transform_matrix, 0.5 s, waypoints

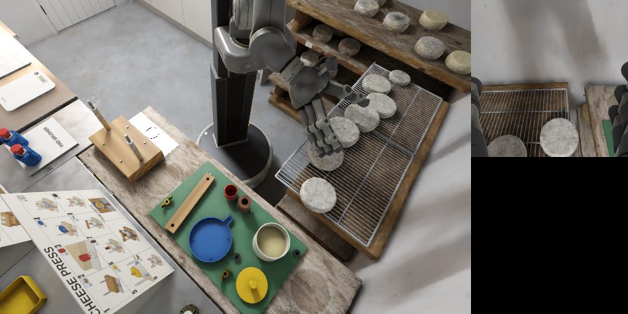R 578 66 397, 77 53 -35, 53 -84 -9, 152, tips 0 -92 176, 30 90 178, 0 90 178, -30 90 178. Base. Camera 827 -331 856, -44 19 -88, 31 95 5
matrix: 0.347 0.533 0.772 0.578 0.117 -0.841 0.528 0.066 0.931 -0.093 -0.354 0.397; gripper: 0.152; thumb: 0.000 -0.092 0.176; index: 0.030 0.090 0.178; middle: 0.000 0.090 0.178; ring: -0.030 0.090 0.178
base: 0.000 0.000 0.000

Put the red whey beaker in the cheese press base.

matrix: 0.667 0.431 0.608 0.588 0.313 -0.902 0.296 -0.130 0.677 -0.007 -0.736 0.399
